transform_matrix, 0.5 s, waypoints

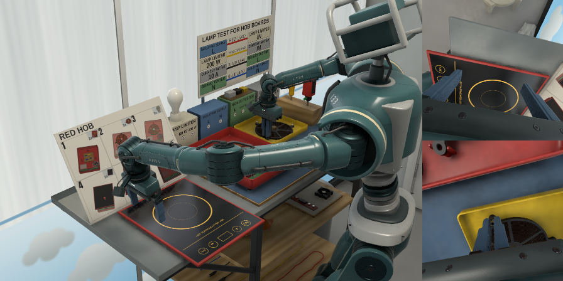R 453 -395 50, -1 -1 -100, 94 -34 0, 7. L 558 340 122, -6 -17 -98, 94 -35 0, 110. Base. Camera -119 1390 986, 37 -81 -46, -91 -41 0
right matrix: 0.339 0.941 -0.007 0.453 0.941 -0.339 -0.006 -0.395 -0.008 -0.005 -1.000 0.050; gripper: 0.007
left matrix: 0.341 0.938 -0.059 0.558 0.923 -0.346 -0.170 0.340 -0.180 0.004 -0.984 0.122; gripper: 0.110
base: 0.000 0.000 0.000

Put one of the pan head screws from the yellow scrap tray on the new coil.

right matrix: 0.339 0.941 -0.010 0.463 0.941 -0.339 -0.006 -0.347 -0.009 -0.007 -1.000 0.107; gripper: 0.000
left matrix: 0.341 0.938 -0.058 0.558 0.923 -0.346 -0.170 0.340 -0.180 0.004 -0.984 0.122
